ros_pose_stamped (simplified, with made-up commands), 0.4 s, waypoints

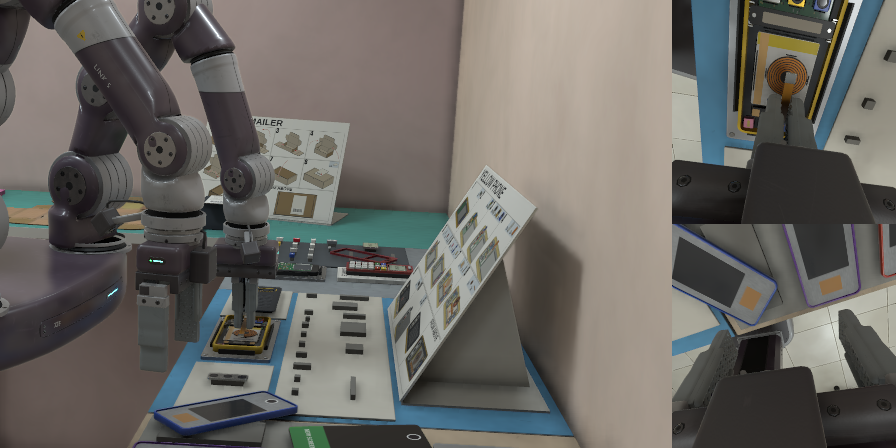R 354 -225 122, 0 0 -100, 0 -100 0, 94. L 334 148 43, 0 5 -100, 99 16 1, 7. Base. Camera 694 -1142 455, -17 97 -19, 98 18 5
right_pose: {position: {x: 0.3539, y: -0.2248, z: 0.1224}, orientation: {x: -1.000, y: 0.000, z: 0.001, w: 0.001}}
right_gripper: {position: 0.0940}
left_pose: {position: {x: 0.3343, y: 0.1478, z: 0.0426}, orientation: {x: -0.647, y: -0.762, z: -0.019, w: 0.017}}
left_gripper: {position: 0.0074}
base: {forward: 0.0000, left: 0.0000, turn_left: 0.000}

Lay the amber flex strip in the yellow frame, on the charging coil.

right_pose: {position: {x: 0.3537, y: -0.2248, z: 0.1225}, orientation: {x: -1.000, y: 0.000, z: 0.001, w: 0.000}}
left_pose: {position: {x: 0.3060, y: 0.1664, z: 0.0370}, orientation: {x: -0.647, y: -0.762, z: -0.022, w: 0.026}}
